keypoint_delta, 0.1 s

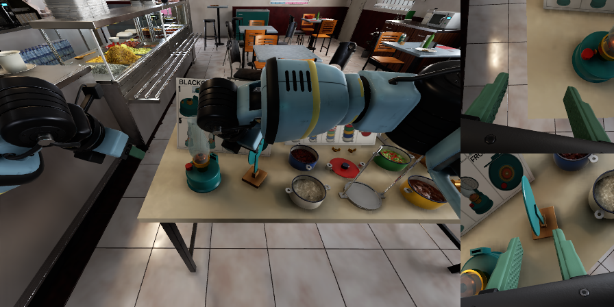R 49 313 363, 33 81 48, 83 -1 -56, 37. L -262 293 319, -1 83 56, 96 16 -22, 66. Base. Head 0 43. Camera 1369, 0 69 73, 100 0 0

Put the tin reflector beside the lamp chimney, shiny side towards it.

R500505502499499501499499501 L495501498499502500499501500 B500500500
